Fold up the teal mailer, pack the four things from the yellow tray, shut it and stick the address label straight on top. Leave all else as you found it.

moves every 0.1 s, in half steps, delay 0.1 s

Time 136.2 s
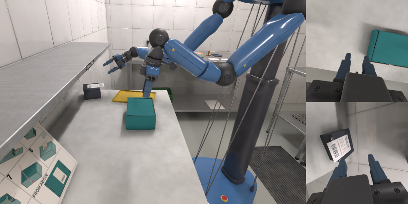C526 R417590557417548471455412484053e543561554 L491579425480598499491500600030e574557434

R500530500e500534500 L500532500e500534500
R500546500e500542500 L500544500e502544501
R500552500e500540500 L498550499e504544501
R500548500e500540500 L500548500e504542501
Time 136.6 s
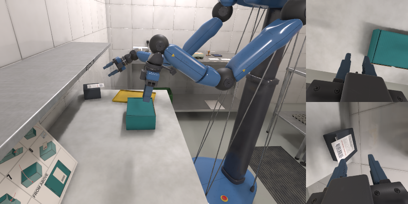C526 R417596557417548471455412484053e543567554 L491586426480598499491500600030e575563434

R502540501e500540500 L502540501e502540501
R502534501e500540500 L502534501e500540500
R502532501e500540500 L500534500e498540499
R500524500e500540500 L500526500e496536501
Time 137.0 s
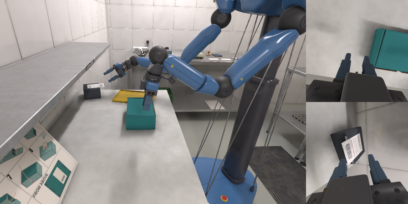C526 R417606557417548471455412484053e543576554 L491596426481598499491500600030e575572434

R500512500
R500502500
hold
hold
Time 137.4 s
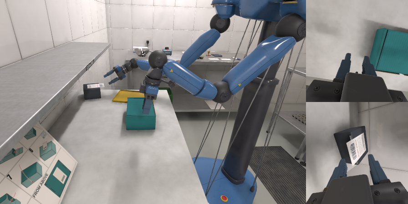C526 R417610557417548471455412484053e543581554 L491599426480598499491500600030e574577434

hold
R476516490
R452532481
R453530482
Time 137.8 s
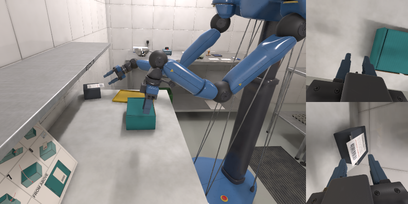C526 R415611556417548471455412484053e541580554 L491599426480598499491500600030e574577434

R468520489
R485508495
hold
R503498499
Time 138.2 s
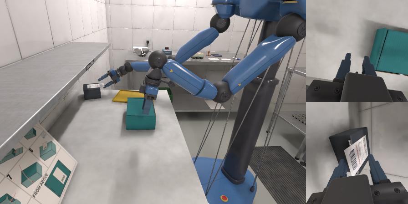C526 R407616553417548471455412484053e533572554 L491600426481598499491500600030e574577434

R501498498500500500460
R500500500501500498460
R500500500500500500460
R500500500500500500460
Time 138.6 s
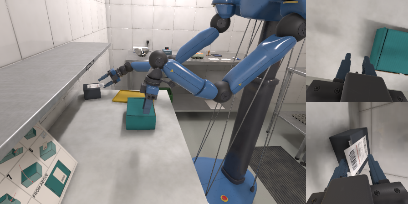C526 R407616553417548471455412484043e533572554 L491599426480598499491500600030e574577434

R502500501500500500472
hold
hold
hold
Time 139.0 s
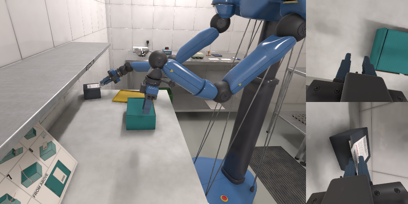C526 R407616553417548471455412484003e533572554 L491599426480598499491500600030e574577434

hold
hold
R506494502
R511482504
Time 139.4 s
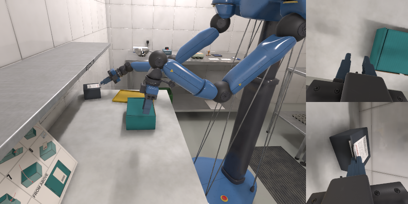C526 R407615553417548471455412484000e533572554 L491600426480598499491500600030e574577434

R521452505
R530422504
R546428484499502504500
R561452460497504509500
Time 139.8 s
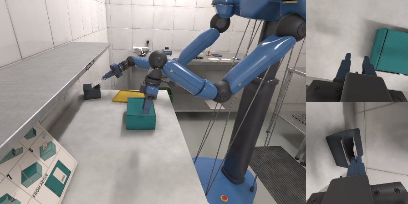C526 R411606554417548471455412484000e538578554 L491600426481598499491500600030e574577434

R567476441496504511500 L501500498
R568492431498506512500
R567500428497506514500
R567500428497506514500
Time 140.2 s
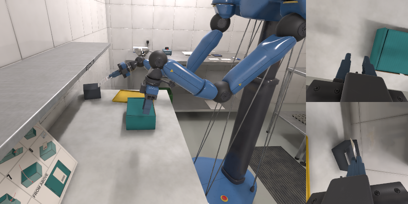C526 R428599541412540474462408487000e555590547 L491600425481598499491500600030e574577434

R569500431497506514500
R569500431495506513500
R569500431495506513500
R569500429497506514500
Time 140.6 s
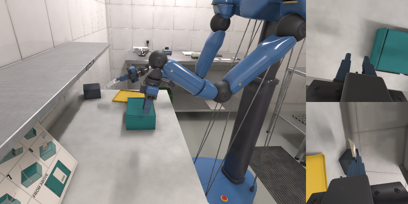C526 R443599525407530478471405492000e573597541 L491600425481598499491500600030e574577434

R569500429498506512500
R567498430498506512500
R566500432497506514500
R568502432495506513500
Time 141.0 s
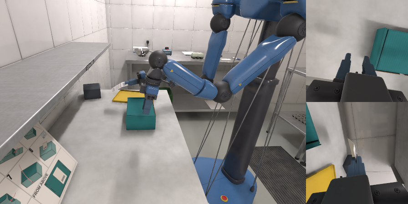C526 R458599510404521483480402494000e590600539 L491600425480598499491500600030e574577434

R565500434496506511500
R563500435498506512500
R563500435498506512500
R565500434498506512500
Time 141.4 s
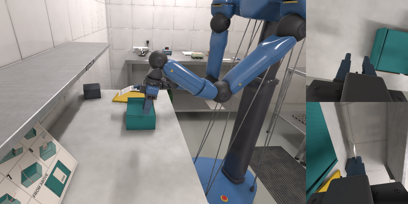C526 R473599495402512487489401497000e599600542 L491600425480598499491500600030e574577434

R566500432497506514500
R565504434495506513500
R548524453497504509500
R526548475498502506500
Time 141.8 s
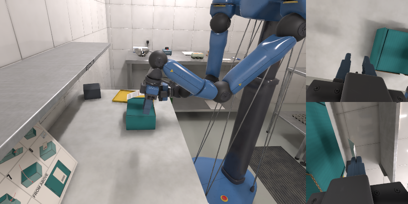C526 R488600480400502491498400500000e600600544 L491600425480598499491500600030e574577434

R510552491
R501542496
R498524499500500500500
R500508500
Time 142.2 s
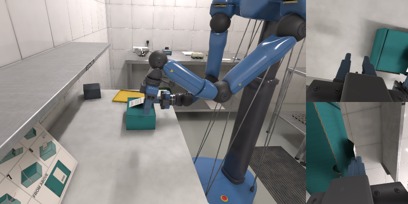C526 R490610478400500492500400500000e599600544 L491600425480598499491500600030e574577434

hold
hold
L483504536
R499500502 L467510576
